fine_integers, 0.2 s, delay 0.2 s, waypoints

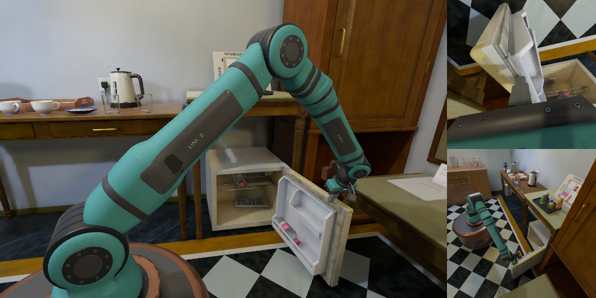R 891 -342 458, 30 31 -90, -71 70 0, 0. Base. Camera -82 -449 967, 77 55 -31, 58 -81 0
89117,-34231,45759,-10489,25111,2365,0,0,0,0

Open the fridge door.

90024,-34813,45559,-10354,25260,2283,10,-51,10,-3
